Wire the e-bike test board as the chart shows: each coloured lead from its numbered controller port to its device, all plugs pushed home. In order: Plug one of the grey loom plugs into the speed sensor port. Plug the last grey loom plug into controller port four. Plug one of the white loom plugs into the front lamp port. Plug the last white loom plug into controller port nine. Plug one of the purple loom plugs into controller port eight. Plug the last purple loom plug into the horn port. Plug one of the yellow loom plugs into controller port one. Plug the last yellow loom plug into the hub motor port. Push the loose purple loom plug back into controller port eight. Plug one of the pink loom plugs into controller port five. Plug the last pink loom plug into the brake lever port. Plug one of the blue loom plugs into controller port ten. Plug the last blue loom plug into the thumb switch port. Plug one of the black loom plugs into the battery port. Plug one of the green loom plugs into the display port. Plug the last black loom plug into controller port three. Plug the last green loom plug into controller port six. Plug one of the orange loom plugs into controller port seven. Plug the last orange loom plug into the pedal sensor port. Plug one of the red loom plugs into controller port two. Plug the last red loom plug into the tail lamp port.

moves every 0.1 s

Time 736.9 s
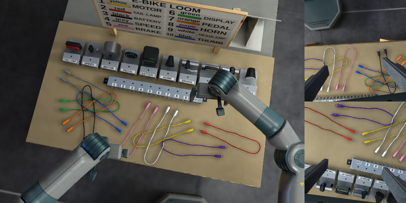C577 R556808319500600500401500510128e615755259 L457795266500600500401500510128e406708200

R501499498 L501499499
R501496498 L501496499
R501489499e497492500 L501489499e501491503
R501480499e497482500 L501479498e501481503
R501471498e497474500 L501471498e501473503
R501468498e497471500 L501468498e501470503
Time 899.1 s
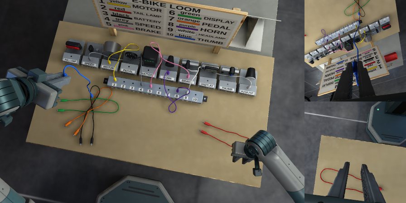C577 R588824260497598483402500518028e635764200 L436715315524587544412500548012e352704268

L527506457e507488497
L541510438e514480496
L547517431501500500500
L550531436
L548548448501500499500
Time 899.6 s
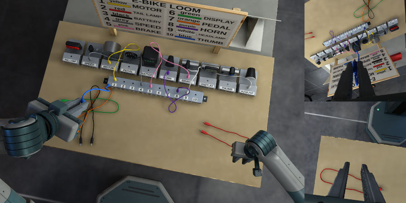C577 R588824260497598483402500518028e635764200 L451720295524585546412499548012e357697266

L541565469
L535577487500501498500e521512525
L531582503500501498500e523522531
L532583512501501498500e527527535
L538580519
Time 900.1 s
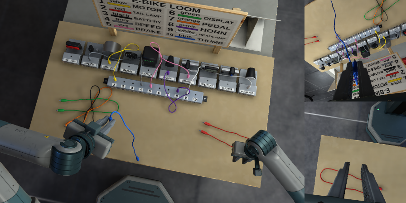C577 R588824260497598483402500518028e635764200 L466749290525584547412499548012e367701276

L544575523502501498500
L551570528
L556566531503500498500
L558563533e560539536
L559561534503500498500e560540531
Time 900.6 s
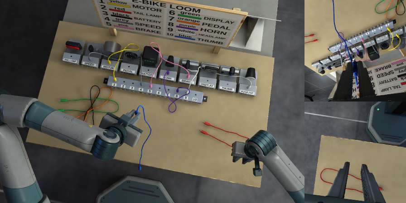C577 R588824260497598483402500518028e635764200 L487778301526583549412500548012e388714292

L560560534e559543527
L560560534503500498500e559545523
L560561534503501498500
L560561534503501498500
L560561534503501498500
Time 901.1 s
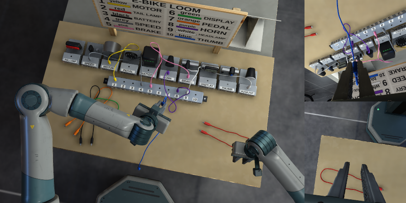C577 R588824260497598483402500518028e635764200 L509800314528582551412500548012e411731302

L560560534503500498500e558550506
L560560534503500498500e557550502
L561560533503500498500e559549497
L560561533e558552493
L557562532503500498500e557553489
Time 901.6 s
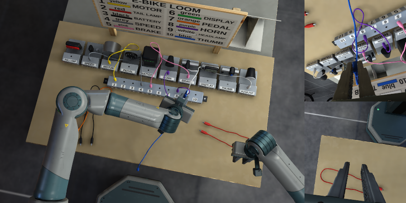C577 R588824260497598483402500518028e635764200 L536827329529580553412500548012e434750303

Re499503503 L548564530e550554486
L537564526e542553485
L523559519e530547486
L511553511e519543488
L503542505e511534491
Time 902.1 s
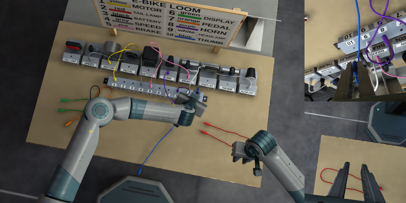C577 R588824260497598483402500518028e635764200 L551851339529579554412500548012e450769298

L500530502e507525493
L499517501e505513496
hold
hold
hold
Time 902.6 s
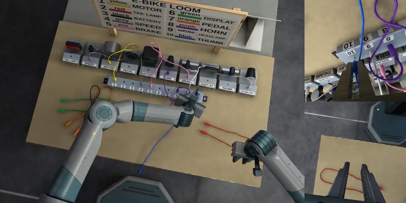C577 R588824260497598483402500518028e635765200 L551860340530579554412500548012e451775296

L498499499
hold
hold
hold
L498499500
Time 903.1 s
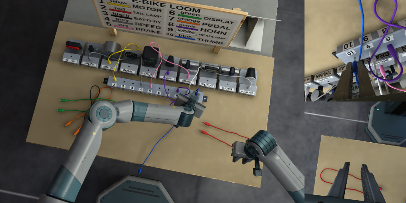C577 R588824260497598483402500518028e635765200 L551860340530579554412500548012e451775296

hold
hold
L499501501
L499503502
L499506501
L499509500
